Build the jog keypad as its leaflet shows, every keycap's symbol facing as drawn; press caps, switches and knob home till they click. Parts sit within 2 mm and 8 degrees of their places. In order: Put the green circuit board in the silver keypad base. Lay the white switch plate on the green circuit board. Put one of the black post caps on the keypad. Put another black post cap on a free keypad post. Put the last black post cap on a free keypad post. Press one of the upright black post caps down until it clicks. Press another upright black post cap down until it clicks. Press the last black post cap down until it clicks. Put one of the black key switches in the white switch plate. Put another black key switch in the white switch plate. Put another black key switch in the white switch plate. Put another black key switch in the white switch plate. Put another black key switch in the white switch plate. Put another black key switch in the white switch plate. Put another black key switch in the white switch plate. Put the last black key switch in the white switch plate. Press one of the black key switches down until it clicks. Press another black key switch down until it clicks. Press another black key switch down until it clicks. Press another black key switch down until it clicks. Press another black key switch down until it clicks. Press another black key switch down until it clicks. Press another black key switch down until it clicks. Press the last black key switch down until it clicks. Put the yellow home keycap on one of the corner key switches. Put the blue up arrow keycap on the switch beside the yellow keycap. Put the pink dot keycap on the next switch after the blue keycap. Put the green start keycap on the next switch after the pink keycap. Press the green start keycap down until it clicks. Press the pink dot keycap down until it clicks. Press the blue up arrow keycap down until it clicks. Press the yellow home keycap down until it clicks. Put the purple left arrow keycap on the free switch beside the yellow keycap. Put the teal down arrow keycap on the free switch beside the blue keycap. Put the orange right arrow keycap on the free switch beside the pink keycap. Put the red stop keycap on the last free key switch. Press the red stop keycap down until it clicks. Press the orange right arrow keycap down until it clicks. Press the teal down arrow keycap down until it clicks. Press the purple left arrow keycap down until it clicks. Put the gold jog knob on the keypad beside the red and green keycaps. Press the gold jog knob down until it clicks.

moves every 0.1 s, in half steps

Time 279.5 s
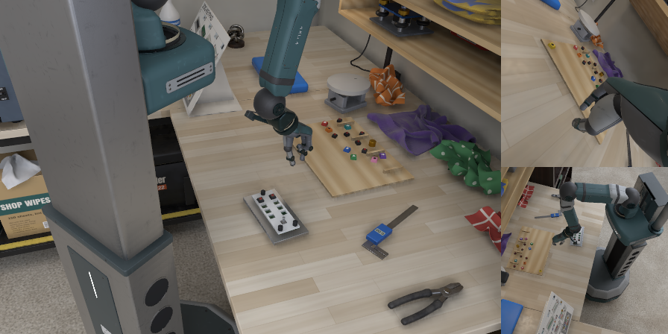C537 R541677499506600493576500565011t515529624i515566626m506544574e529537488

R578498607499484496500
R578500607500486498500
R580500606500488498500
R578500607500488498500
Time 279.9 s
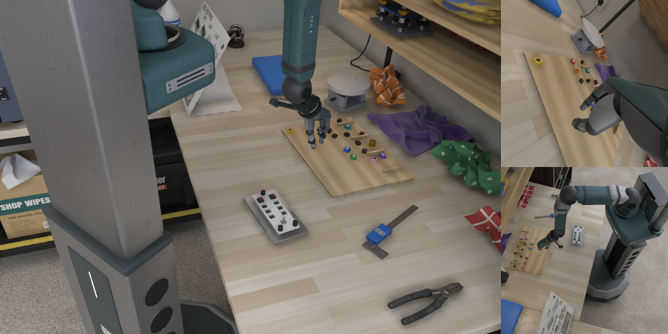C537 R558678520508599492569500572011t515529624i515566626m506544574e525538493

R578500607499488496500
R571506598499490496500
R561516582500492498500
R541520556500494498500
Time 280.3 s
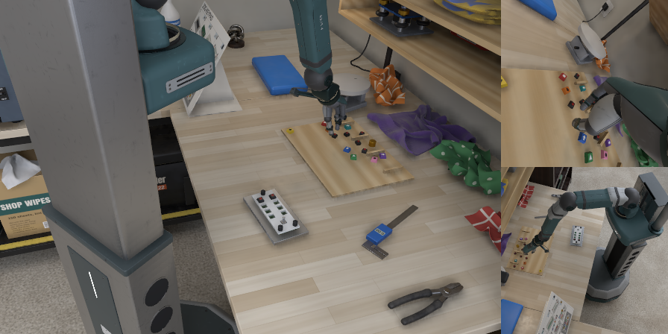C537 R573679540510599491564501577011t515529624i515566626m506544574e523546496

R517512527
hold
hold
R500500498
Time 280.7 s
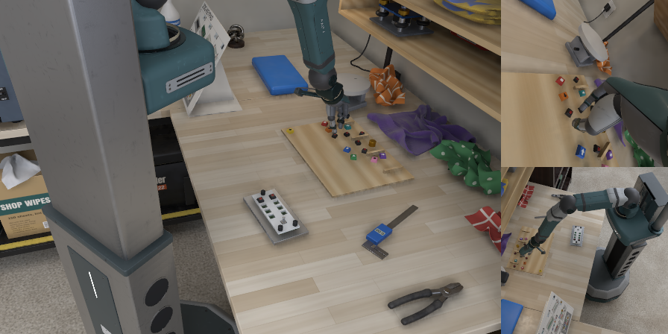C537 R575681543511599491563500578011t515529624i515566626m506544574e523550497

R499508504t500495500i500504500
R495520514500496498500
R491530515500494498500
R494528510
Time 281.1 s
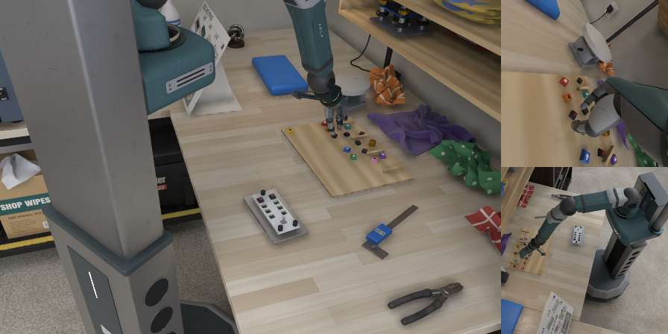C537 R574684545512599491561500579017t515524624i516569626m506544574e522554497

R497522503
R500510500500500500500
hold
hold
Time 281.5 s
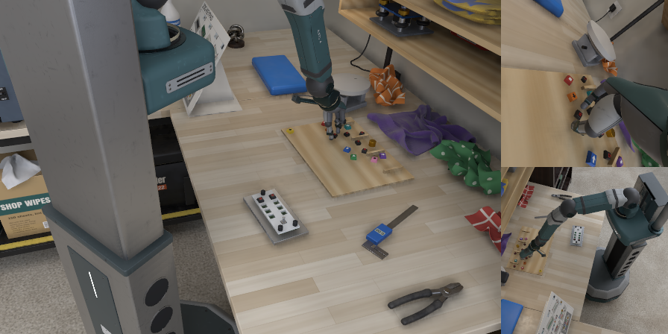C537 R574687546512599491561500580017t515524624i516569626m506544574e522557497

hold
Rt500505500i500494500
R500500500
Ri500494500
Rt500504500i500494499
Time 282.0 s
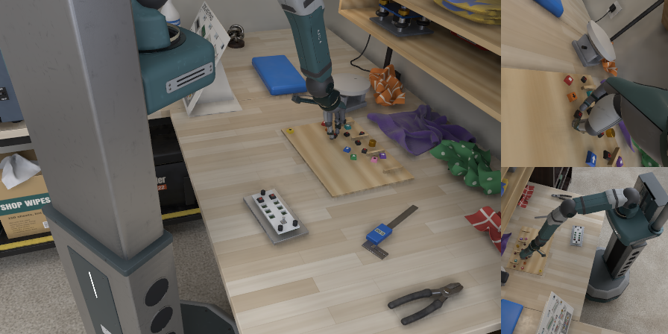C537 R574687546512599491561500580011t515528624i516565626m506544574e522557497

Rt500503500i500494500
Rt500503500i500494500
Rt500503500i500495500
Rt500504500i501494500
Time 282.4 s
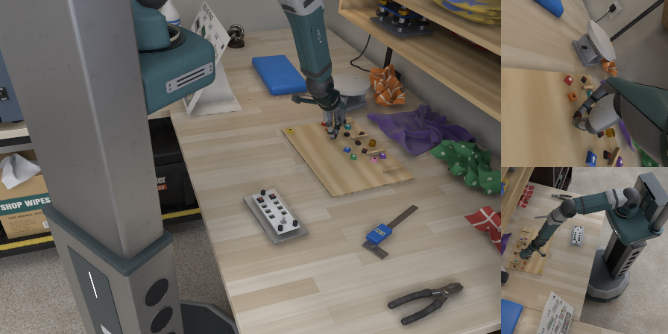C537 R574687546512599491561500580004t515531624i516558626m506544574e522557497

Rt500504500
Rt500502499i501496498
Rt500506498i501493497m500500498
R500502500t501510497i502490496m500500497
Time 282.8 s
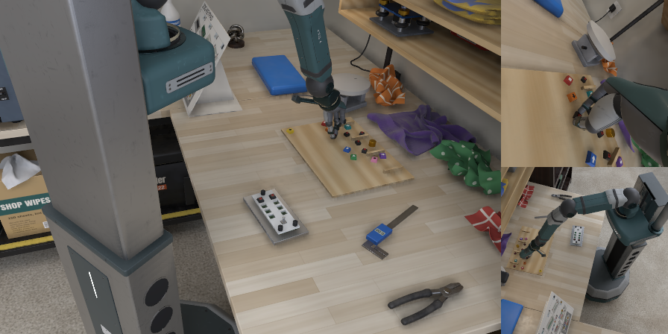C537 R574687546512599491561500580003t515532624i516556626m506544574e522557497

Rm500500497
Rt501511497m500500497
Rm500500497
Ri501490497m500500497
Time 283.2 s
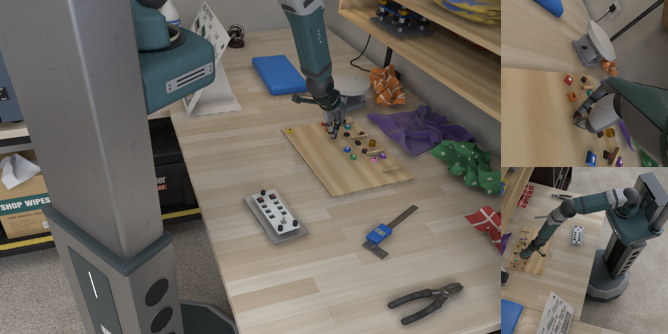C537 R574687546512599491561500580001t515533624i517555625m506544570e522557497

Rm500500497
hold
R500500500t502510497m500500497
R500498500
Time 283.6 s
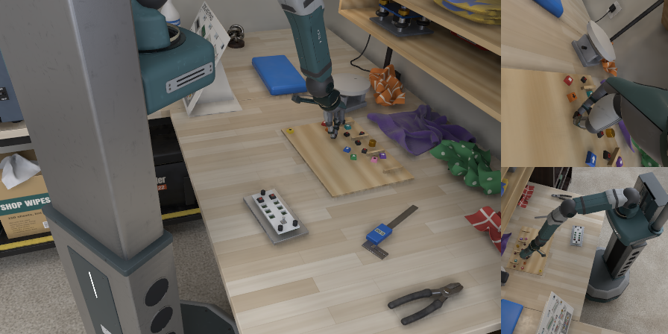C537 R574687546512599491561500580001t515533624i517555626m506544567e522557497

R500494500m500500497
R500490500
R499480496
R493466489m500501498
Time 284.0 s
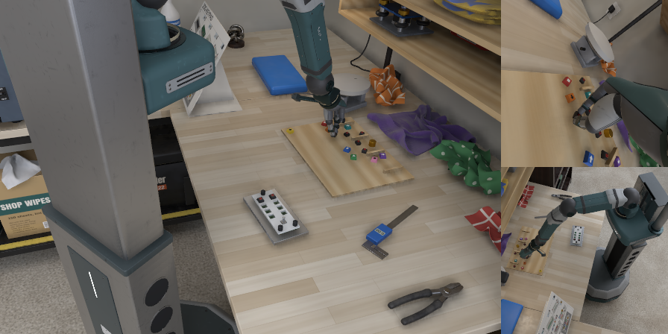C537 R574685546512599491561500580001t516533624i517555626m506544564e522554498

R482460469500504502500
R464466439500506502500
R450478415500508502500
R443490403500510502500
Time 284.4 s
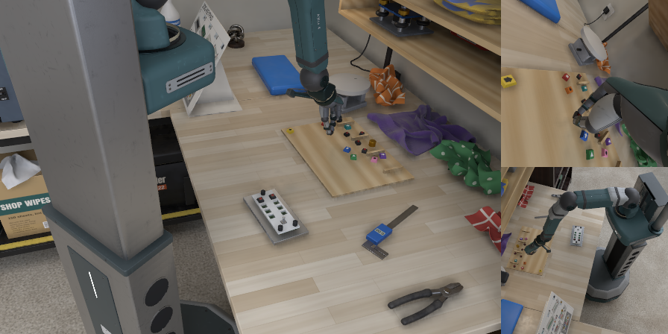C537 R567678535511599491563500577002t516533624i517555626m506545563e523542496

R441498401500512502500
R442502399500512502500
R442502399500512502500
R442502399500514502500
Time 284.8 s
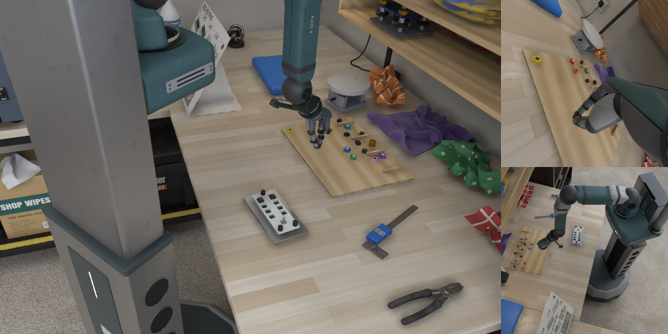C537 R555677515510599492570499572002t516533624i517555626m506545563e526537491

R442502399500514502500
R442502399500516502500
R442502399500518502500
R442502399500518502500
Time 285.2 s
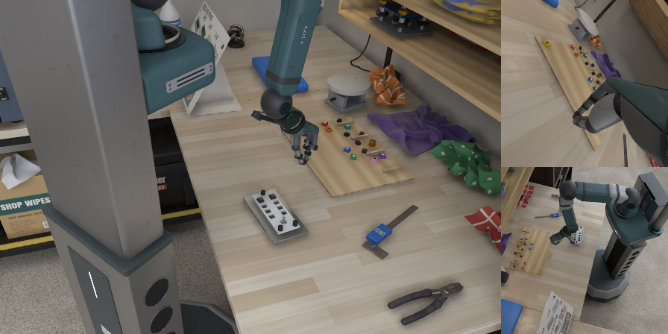C537 R544677497508599492576499565002t516533624i517555626m506545563e531538485

R442502399500520502500
R444500398500522502500
R444502398500526502500
R445506400500528502500
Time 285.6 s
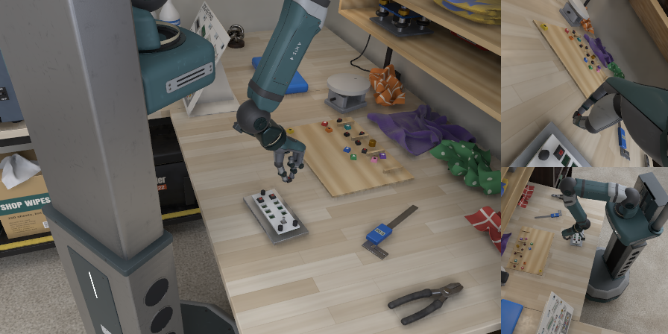C537 R530677475505600492586500551002t516533624i517555626m506545563e537543475

R453512419500524502500
R470518446500516500500
R485518471500508500500
R494514485500504500500
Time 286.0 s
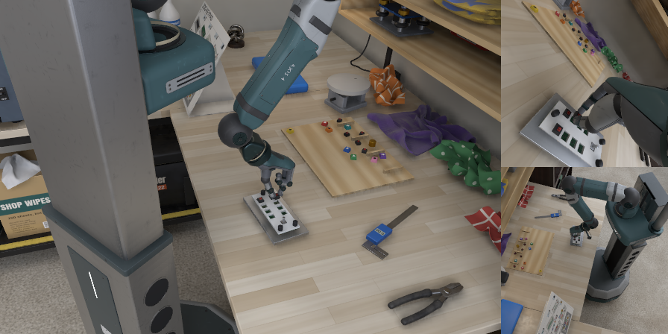C537 R523680463503600492592500539002t516533624i517555626m506545563e540552465

R498508490500502500500
R499504494500502500500
hold
R500502500
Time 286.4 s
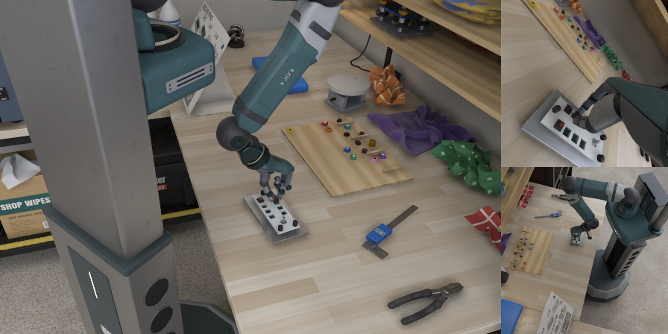C537 R523681462503600492593500538002t516533624i517555626m506545563e540553464

hold
hold
hold
R502502500
R504506501498498500500
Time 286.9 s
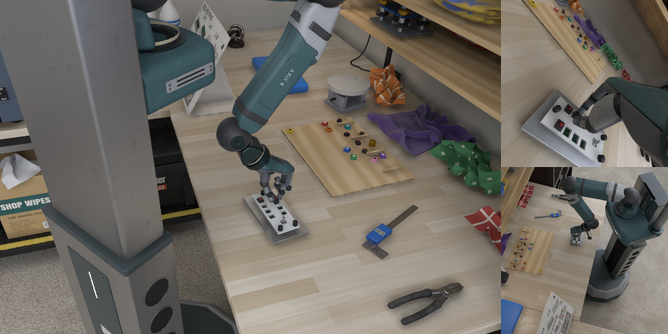C537 R523682462503600492592500538002t516533624i517555626m506545563e540553464

R502508501
R500506502
R500504500
R500504500
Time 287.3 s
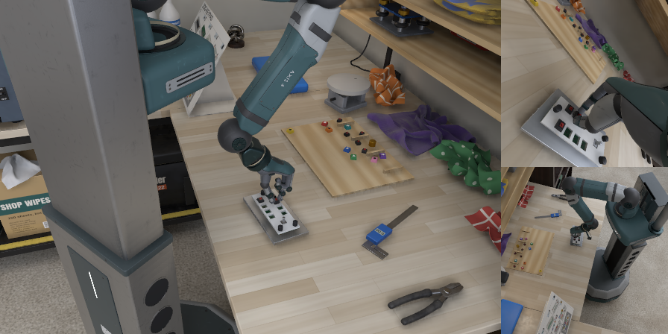C537 R523683462503600491592500539002t516533624i517555626m506545563e540554464

R500504500
hold
R500504500t502509498i501490496
hold
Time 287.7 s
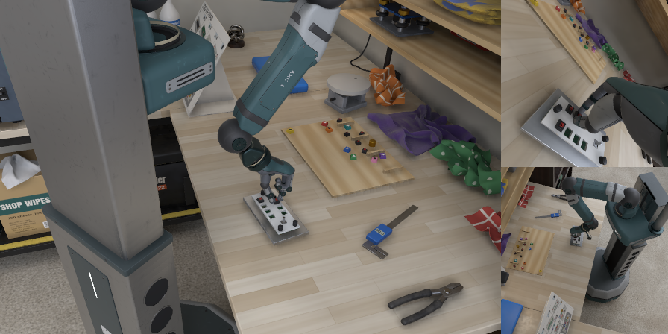C537 R523683462503600491592501539002t516533624i516555626m506545563e540554464

R500504500502502500500
R501504498506510501500
R501504496509516502500
R500504500498494499500
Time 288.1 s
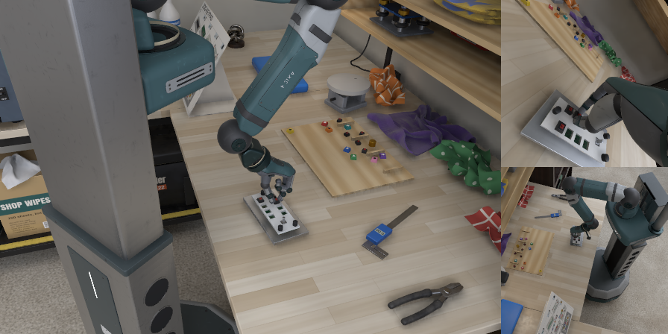C537 R523683462502600495594500533002t516533624i516555626m506545563e540554463

R497504505484472494500
R499504504488480495500
R500504500502504501500
R501504498507512504500
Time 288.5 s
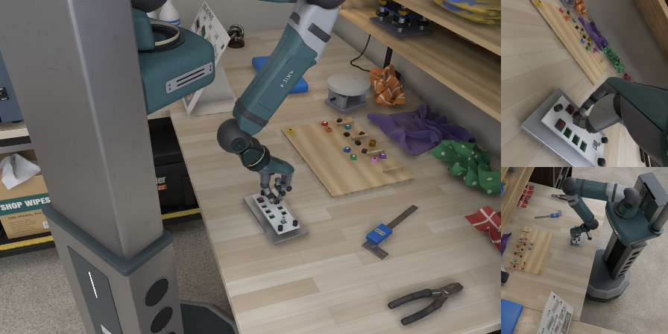C537 R523683462504599490591500540002t516533624i516555626m506545563e540554465

hold
hold
R500500500
R500496500
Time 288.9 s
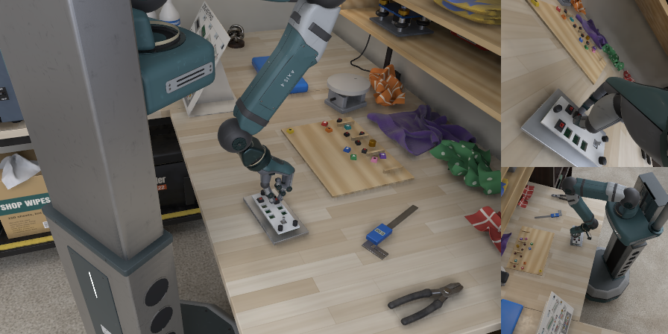C537 R523683462503600491592501539002t516533624i516555626m506545563e540554464

R502498500
hold
R502502500
R500504500
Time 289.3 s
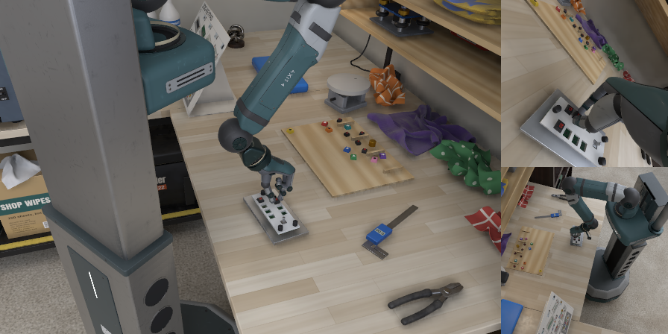C537 R524683462503600491592500539002t517533624i516555625m506545563e540554464

hold
R500502500
hold
hold
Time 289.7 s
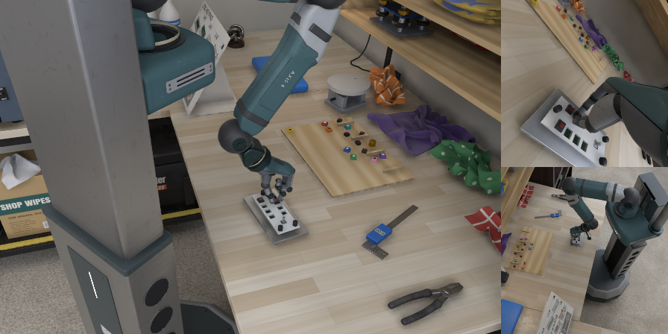C537 R523683462503600491592500539002t517533624i516555625m506545563e540554464

Rt501505498i501495498
Rt499500500i500499500
Rt500498500i500502500
Rt500496500i499504500
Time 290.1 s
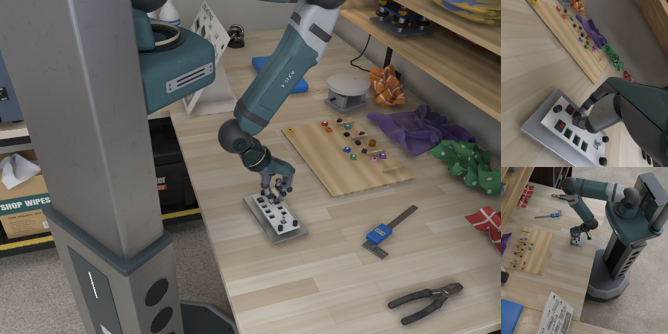C537 R523683462503600491592500539004t516532625i516556626m506545563e540554464

Rt500492500i499511500m500500502
Ri499511500m500497504
Rt499498500i499507500m500500506
Rt499502500i500502500m500498506
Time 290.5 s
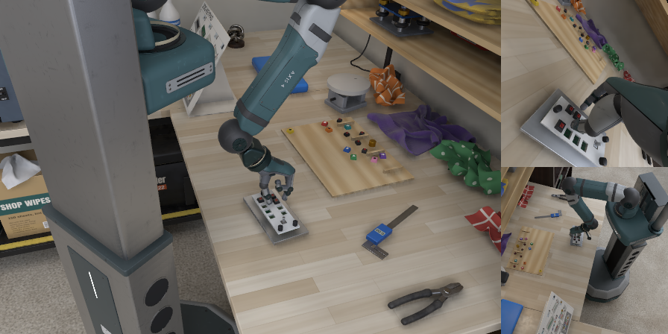C537 R523683462503600491592500539015t516525624i515566626m506543567e540554464

Rm500500507
hold
R500496500m500501504
R500492500
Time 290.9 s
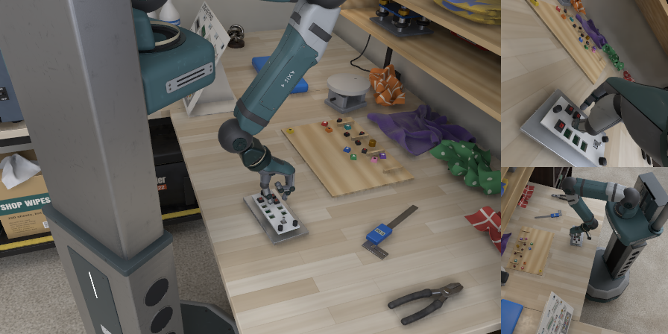C537 R523683462503600491592500539012t515527625i515566626m506543573e540554464

R500492500
hold
hold
hold
R511484510500496498500t500497500i500503500
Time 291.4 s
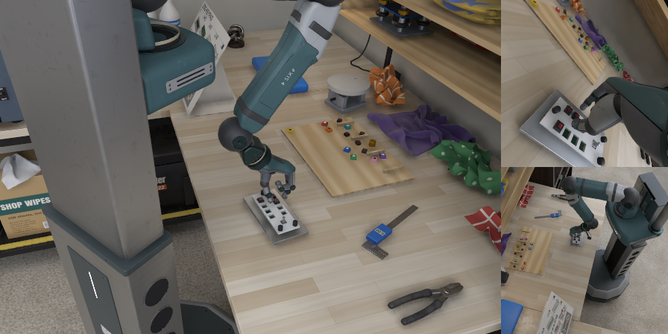C537 R523682462503600491592500539012t515527625i515566626m506544574e540553464

R528470522500492498500
R557474548498484499500t500497500
R579488571495476497500
R595496586493474496500
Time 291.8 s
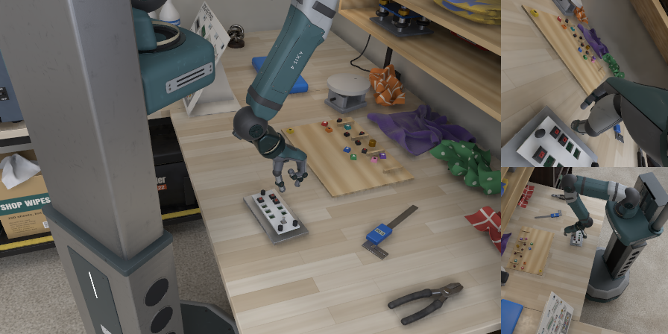C537 R534678471506599489587500549017t515524625i515569626m506544574e538543470

R600496589495474495500
R598498589495478495500
R596498590495480495500
R596498590495480495500
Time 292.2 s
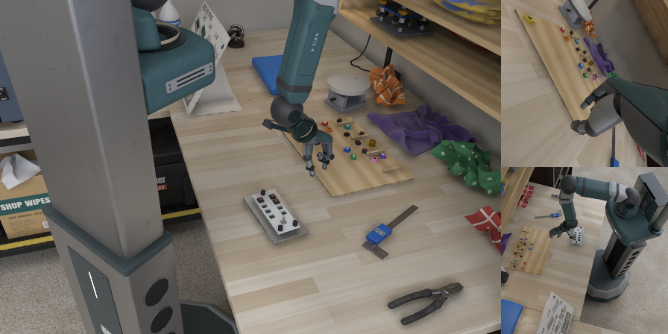C537 R555678488511598486578500562017t515524625i515569626m506544574e535537478

R596498590495482495500
R596500588495482495500
R596500588494484493500
R598500589494484493500
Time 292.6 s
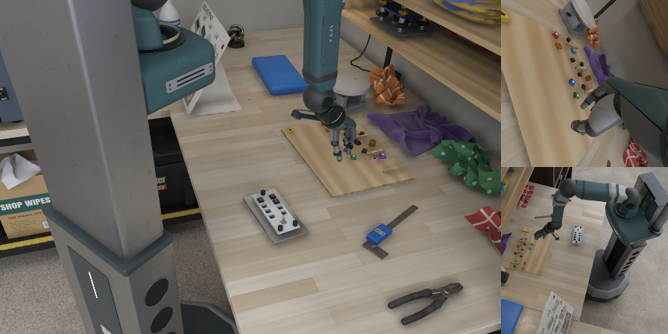C537 R575678506517597484569500572017t515524625i515569626m506544574e533539482

R593502586494486493500
R580510575497488495500
R561520557497490495500
R535516533
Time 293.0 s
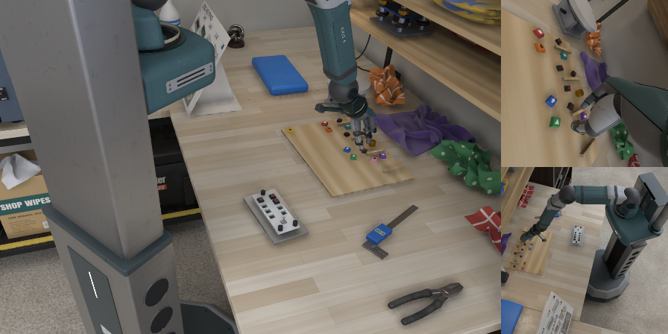C537 R592680521521596482563501578017t515524625i515569626m506544574e532549485

hold
R500500502
R498500500
R499502502
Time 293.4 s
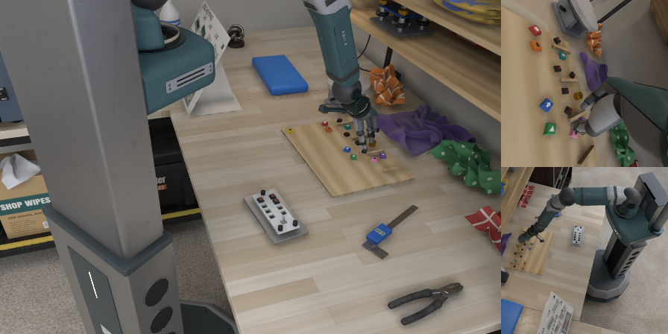C537 R594681522522596482562500579017t515524625i515569626m506544574e531552485

R496514509500498500500
R492526516
R493530514500498500500
R497526505
